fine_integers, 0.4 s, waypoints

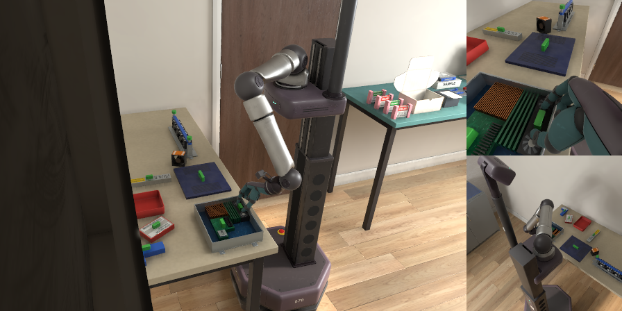R 345 296 891, 57 6 -82, 10 -100 0, 23, tips 15 20 124, 15 72 125, 7 44 66, -10 42 57, -22 41 53. Base. Camera 728 1423 1801, -25 -83 -50, -96 27 3
34461,29561,89090,-29687,-1463,-9261,2317,1523,2001,12415,1505,7195,12537,673,4441,6553,-984,4248,5736,-2195,4079,5275,0,0,0

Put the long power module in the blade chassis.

34539,29527,90926,-29736,-1562,-9249,2459,1526,1920,12414,1509,7397,12535,572,4359,7320,-984,4094,6222,-2171,4011,5798,-6,11,0
